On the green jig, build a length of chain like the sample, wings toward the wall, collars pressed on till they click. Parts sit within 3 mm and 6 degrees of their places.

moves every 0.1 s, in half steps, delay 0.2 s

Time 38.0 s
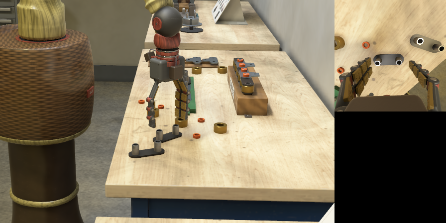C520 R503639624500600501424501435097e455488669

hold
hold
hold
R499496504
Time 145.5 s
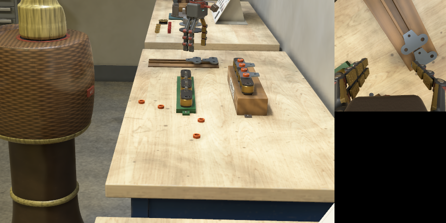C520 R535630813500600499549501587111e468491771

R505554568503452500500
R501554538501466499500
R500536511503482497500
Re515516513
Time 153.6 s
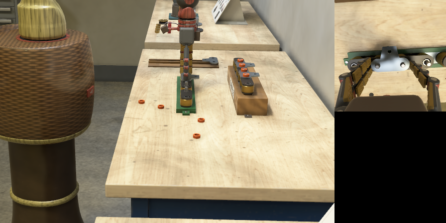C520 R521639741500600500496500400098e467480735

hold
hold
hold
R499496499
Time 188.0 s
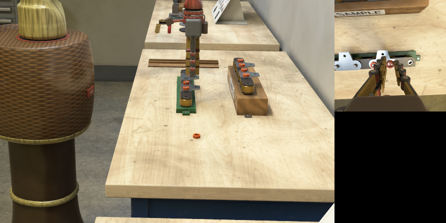C520 R524625706500600499497499400020e460473715

R482508607
R485518588
R488532556
R493532527
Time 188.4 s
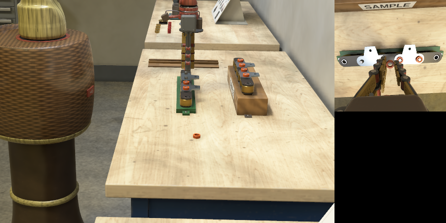C520 R522626728500600498497499400020e459472726

hold
R499502501
hold
R497496500
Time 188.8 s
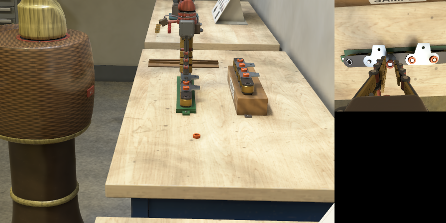C520 R521632733500600499497499400020e461475730

hold
hold
hold
R499496496
hold
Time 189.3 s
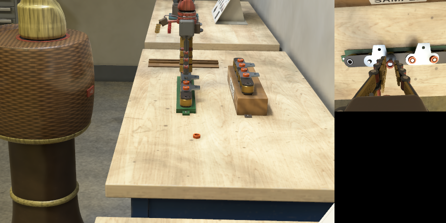C520 R521631734500600500497500400020e461475730

R497496497
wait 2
R499498499
R500502497
R501506499
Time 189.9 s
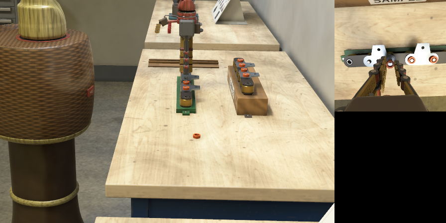C520 R521631733500600500497500400020e461475730

R499508499
R499508499
R496510499
R496510499
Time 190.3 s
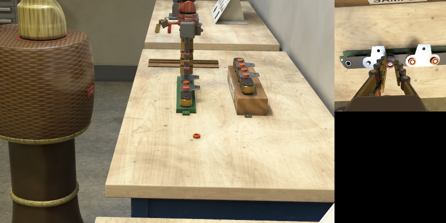C520 R521633733500600500497500400020e463476730

R496510499
R499508499
R499510499
R499510499
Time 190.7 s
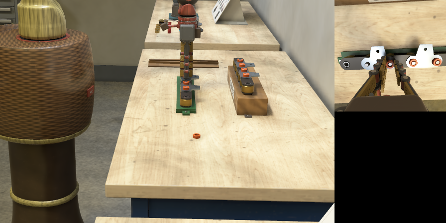C520 R521636733500600500497500400020e464478730

R496516499
R496520499
R496524499
R497524500
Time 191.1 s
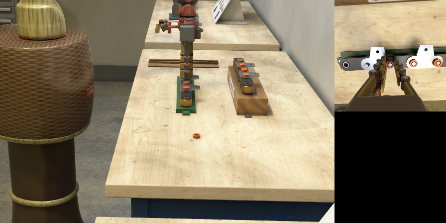C520 R521636733500600500497500400020e465478730

hold
hold
R496506499
R496494499
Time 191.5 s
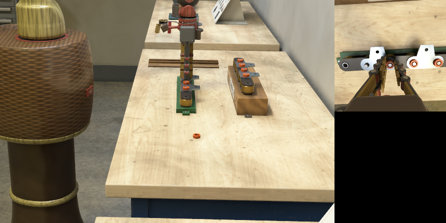C520 R521637733500600500497500400020e466479730

R496492499
hold
hold
hold
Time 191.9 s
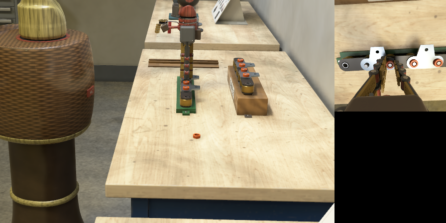C520 R521637733500600499497499400020e465479730

hold
R499494499500500500510
R499496499
hold
R497492497500500500515
R497468494
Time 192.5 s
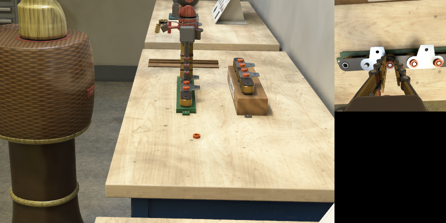C520 R521637733500600500497500400020e465478730

R497448480
R499444445
R501460407
R502478383
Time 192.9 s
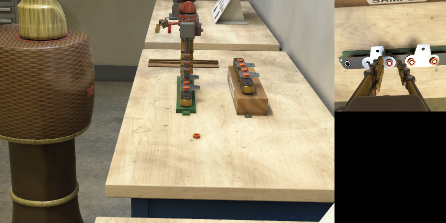C520 R521632732500600499497499400035e462475729

R505490377500500500500
R502498377
R501498378
R499498380
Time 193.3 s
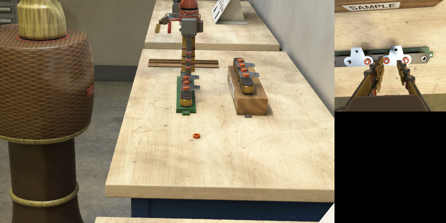C520 R522626711500600501497501400035e459473718

R501496378
R502498377
R502498377
R502502377
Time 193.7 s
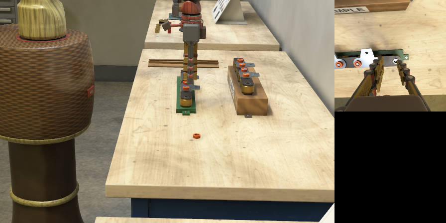C520 R522626687500600501497501400035e459475706

R504502378
R502506380
R502510380
R501518381
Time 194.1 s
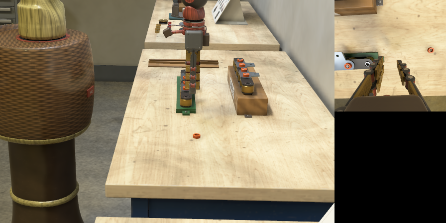C520 R523627663500600501497501400035e460479693

R502526383
R504542393
R502556408
R500562441
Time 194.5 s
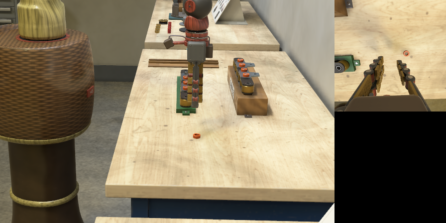C520 R524630639500600501497501400035e462486680

R500554469
R500532494
R497510503
hold
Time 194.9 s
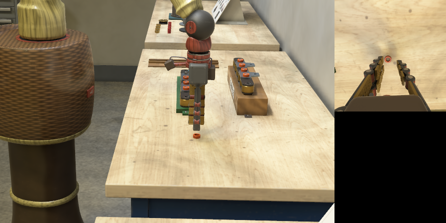C520 R524642625499600501496501400035e466498670

hold
hold
hold
hold
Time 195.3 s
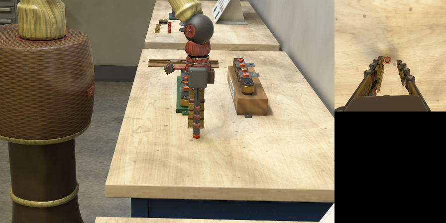C520 R524644625500600500497500400035e466498670

R500498506
hold
hold
hold
